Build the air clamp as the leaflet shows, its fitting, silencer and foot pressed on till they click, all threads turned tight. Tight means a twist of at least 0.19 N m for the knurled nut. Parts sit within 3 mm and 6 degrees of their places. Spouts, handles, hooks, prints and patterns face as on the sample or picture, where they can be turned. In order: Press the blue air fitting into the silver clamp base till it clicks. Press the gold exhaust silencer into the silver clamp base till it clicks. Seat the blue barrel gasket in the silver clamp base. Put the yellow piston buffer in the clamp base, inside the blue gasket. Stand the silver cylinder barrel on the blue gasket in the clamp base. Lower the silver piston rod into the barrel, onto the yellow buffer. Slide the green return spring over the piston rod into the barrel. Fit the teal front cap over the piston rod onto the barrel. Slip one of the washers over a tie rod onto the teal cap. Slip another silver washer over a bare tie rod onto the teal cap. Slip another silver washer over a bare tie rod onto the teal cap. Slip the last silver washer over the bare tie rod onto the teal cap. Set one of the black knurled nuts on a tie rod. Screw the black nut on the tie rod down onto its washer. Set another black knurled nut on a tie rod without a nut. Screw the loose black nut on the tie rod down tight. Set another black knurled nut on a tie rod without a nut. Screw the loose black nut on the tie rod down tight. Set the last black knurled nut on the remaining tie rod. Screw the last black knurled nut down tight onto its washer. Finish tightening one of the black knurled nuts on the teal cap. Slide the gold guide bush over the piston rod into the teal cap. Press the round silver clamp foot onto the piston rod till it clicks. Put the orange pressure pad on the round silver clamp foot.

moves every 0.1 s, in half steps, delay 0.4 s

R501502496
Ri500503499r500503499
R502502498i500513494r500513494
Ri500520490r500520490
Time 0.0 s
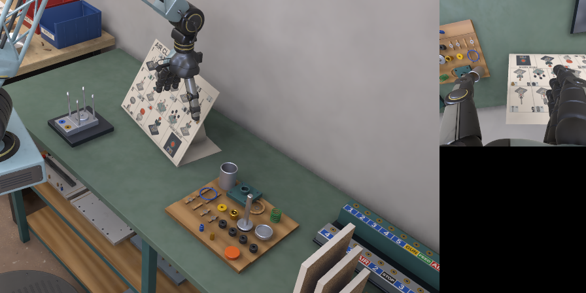C538 R490728603501600500446500584152t500408676i530590678m500590678r470590678e417595540

Ri500528483r500528483
Ri500522485r500522485
Ri500512491r500512491
Ri500506494r500506494
hold
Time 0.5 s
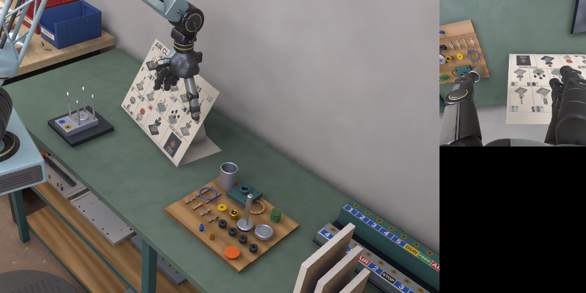C538 R490727603501600500446500584152t500408676i530605671m500590678r470605671e416594540

hold
R504504491500502500500t500504500m500497500
R508506479500504500500t500507500m500493500
R514516460500508500500t500510500m500490500
R520530441500512500500t500510500m500490500
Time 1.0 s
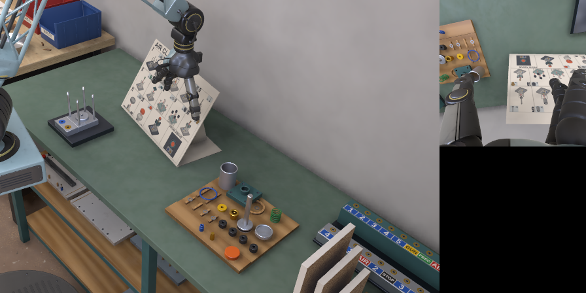C538 R490727603501600500446500584152t500407676i530620661m500590678r470620661e416594540

R525542428502516500500t500510499m500490499
R526546422502516500500t500508499m500490499
R526548422500516502500t500507500m500489500
R526550422500516502500t500506500m500489500
R526552422500518500500t500507500m500489500
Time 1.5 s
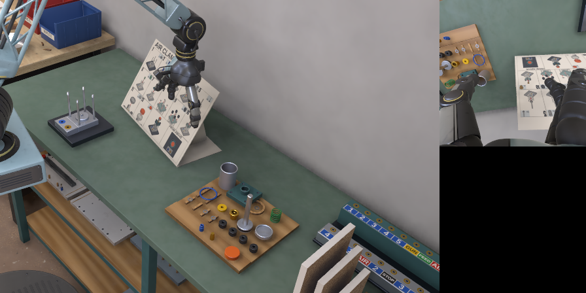C538 R493731594501600500451500587136t500419676i530619662m500578679r470619662e417595539

R525552419500518500500t500507500m500489500
R527552418498518500500t500508499m500489500
R529554420498518500500t500508499m500488500
R527554420500518500500t500509500m500488500
R527552420500516500500t500509500m500488500
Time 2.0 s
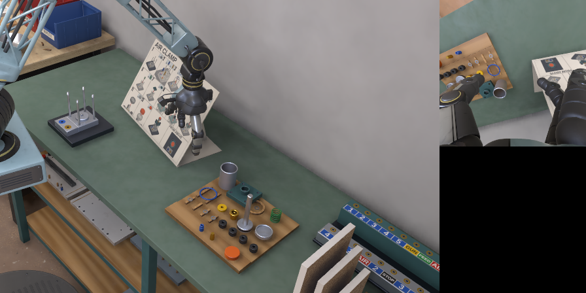C538 R499743575500600501465499594109t500429676i530619662m500561678r470619662e424598534

R527552420500516500500t500509500m500488500
R528552424498518500500t500509500m500488500
R524552425498518500500t500509500m500488500
R524550425500516500500t500510500m500488500
R523550427500514500500t500511500m500488500
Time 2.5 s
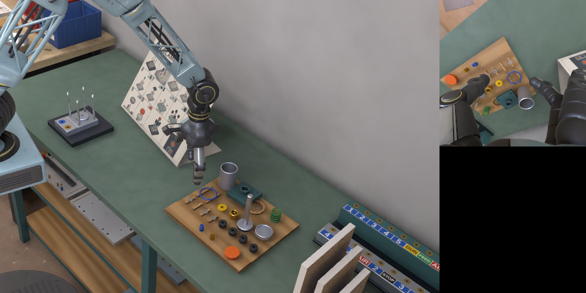C538 R505756554500600501480499598080t500441676i530619662m500544678r470619662e433603527

R525548430500514498500t500512500m500494500
R524546435498514498500t500512500m500495500
R520542443498512500500t500512500m500496500
R516536454500510500500t500512500m500497500
R510526469500506500500t500512500
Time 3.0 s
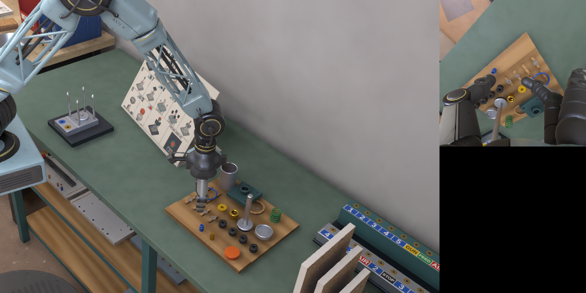C538 R511769536499600501494499600049t500454676i530619662m500527678r470619662e443610520

R506516483500504500500t500504499m500494498
Rt500512496i500502498m500478492r500502498
Rt500502500i500506495m500501500r500506495
Rt500503501
R504504501t500500502i500505496m500512504r500505496
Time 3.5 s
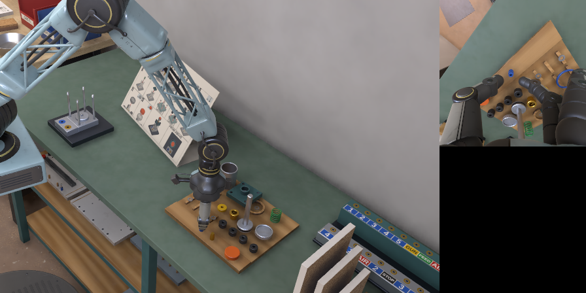C538 R514777524500600501503499600028t500471676i530619662m500522678r470619662e450616514

Ri500503497r500503497
hold
R503504496
R505506497
hold
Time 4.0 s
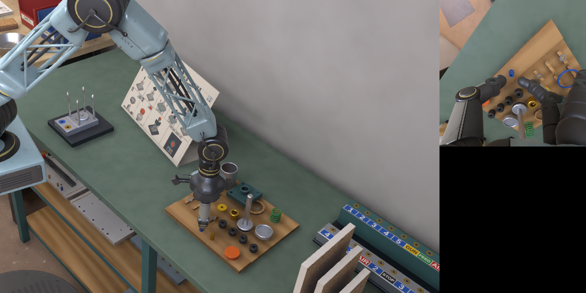C538 R515777524500600500504500600023t500475676i530623658m500521678r470623658e450617514

R505506497
hold
hold
hold
R502512498
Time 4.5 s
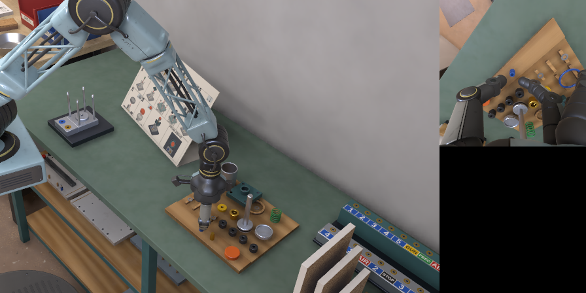C538 R515778524500600500504500600023t500475676i530625657m500522678r470625657e451617514

R500520498
R498530500
R498532500498498500500
R498528500
R502520500
hold
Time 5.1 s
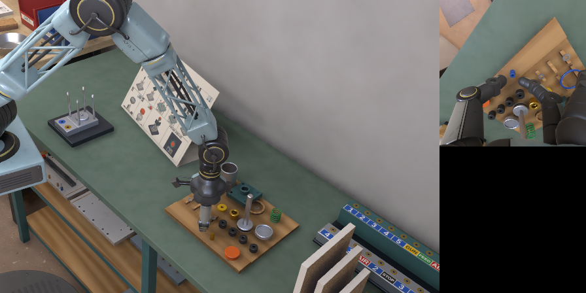C538 R515779523500600500504500600023t500475676i530625657m500522678r470625657e452618514

R502506498
hold
hold
hold
hold
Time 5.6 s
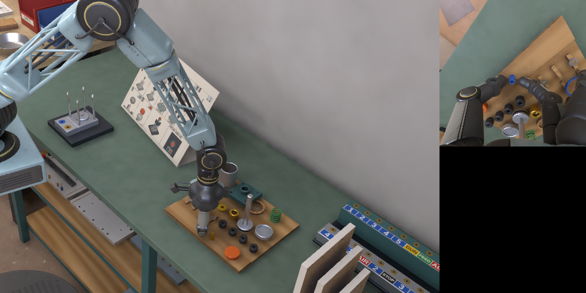C538 R514785524500600500503500600023t500475676i530625657m500522678r470625657e454621515

hold
R500502500
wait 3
R504504499t500502500m500499500
R504506499t500505500m500496500
R504506499t500505500
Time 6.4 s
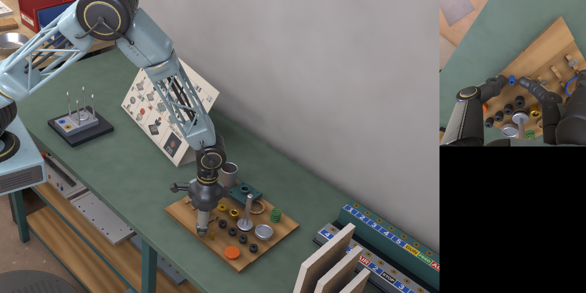C538 R514785524500600499503501600023t500475676i530625657m500522678r470625657e454621515

R503504496t500505500m500495500
Rt500505500m500495500
Rt500505500
Rt500502500m500499500
Rt500508497i500497503m500488495r500497503
Rt500516492i500493506m500475487r500493506
R504498499t500523488m500465481
